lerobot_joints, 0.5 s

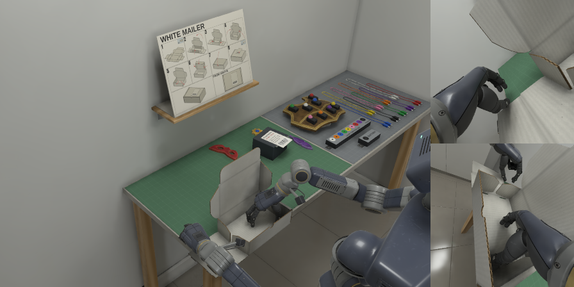R joints 9 53 -52 76 51 -73 -15, 535 57 778, 1 1 -100, 49 87 2, 79, tips 15 -2 124, 25 91 126, 7 92 125, -10 41 65, -21 39 58. L joints 54 27 -40 89 44 -44 -27, 614 320 789, 53 -8 -84, -84 12 -54, 23, tips 14 -27 125, 24 -65 126, 7 -65 125, -10 -40 66, -21 -39 59. Torso joints 440. Base. Camera -263 921 1952, 64 -51 -58, -62 -78 1
{"right_j1.pos": 8.7, "right_j2.pos": 52.9, "right_j3.pos": -52.2, "right_j4.pos": 76.3, "right_j5.pos": 51.4, "right_j6.pos": -72.7, "right_j7.pos": -14.7, "right_grip.pos": 82, "right_thumb_x.pos": 14.8, "right_thumb_y.pos": -2.4, "right_thumb_z.pos": 123.7, "right_index_x.pos": 24.6, "right_index_y.pos": 91.2, "right_index_z.pos": 125.8, "right_middle_x.pos": 6.9, "right_middle_y.pos": 91.6, "right_middle_z.pos": 124.6, "right_ring_x.pos": -9.6, "right_ring_y.pos": 40.5, "right_ring_z.pos": 64.6, "right_little_x.pos": -21.3, "right_little_y.pos": 39.5, "right_little_z.pos": 58.1, "left_j1.pos": 54.3, "left_j2.pos": 26.5, "left_j3.pos": -40.1, "left_j4.pos": 89.4, "left_j5.pos": 44.3, "left_j6.pos": -44.4, "left_j7.pos": -26.8, "left_grip.pos": 24, "left_thumb_x.pos": 14.3, "left_thumb_y.pos": -26.9, "left_thumb_z.pos": 124.7, "left_index_x.pos": 23.5, "left_index_y.pos": -65.4, "left_index_z.pos": 125.6, "left_middle_x.pos": 6.6, "left_middle_y.pos": -65.2, "left_middle_z.pos": 125.4, "left_ring_x.pos": -9.7, "left_ring_y.pos": -40.4, "left_ring_z.pos": 66.2, "left_little_x.pos": -21.5, "left_little_y.pos": -39.1, "left_little_z.pos": 59.5, "t1.pos": 439.9, "forward.pos": 0.0, "left.pos": 0.0, "turn_left.pos": 0.0}

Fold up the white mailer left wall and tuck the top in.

{"right_j1.pos": 9.3, "right_j2.pos": 51.1, "right_j3.pos": -52.7, "right_j4.pos": 75.7, "right_j5.pos": 50.6, "right_j6.pos": -71.0, "right_j7.pos": -15.7, "right_grip.pos": 68, "right_thumb_x.pos": 14.8, "right_thumb_y.pos": 3.1, "right_thumb_z.pos": 124.8, "right_index_x.pos": 23.6, "right_index_y.pos": 92.4, "right_index_z.pos": 125.8, "right_middle_x.pos": 6.5, "right_middle_y.pos": 92.3, "right_middle_z.pos": 124.9, "right_ring_x.pos": -9.6, "right_ring_y.pos": 40.6, "right_ring_z.pos": 64.8, "right_little_x.pos": -21.1, "right_little_y.pos": 39.5, "right_little_z.pos": 58.1, "left_j1.pos": 68.6, "left_j2.pos": 25.9, "left_j3.pos": -38.2, "left_j4.pos": 94.2, "left_j5.pos": 73.2, "left_j6.pos": -68.4, "left_j7.pos": -52.9, "left_grip.pos": 71, "left_thumb_x.pos": 17.3, "left_thumb_y.pos": -4.3, "left_thumb_z.pos": 124.6, "left_index_x.pos": 23.5, "left_index_y.pos": -86.8, "left_index_z.pos": 125.7, "left_middle_x.pos": 6.6, "left_middle_y.pos": -86.1, "left_middle_z.pos": 125.4, "left_ring_x.pos": -9.7, "left_ring_y.pos": -40.4, "left_ring_z.pos": 66.3, "left_little_x.pos": -21.3, "left_little_y.pos": -39.3, "left_little_z.pos": 60.1, "t1.pos": 438.9, "forward.pos": 0.0, "left.pos": -0.1, "turn_left.pos": 0.0}
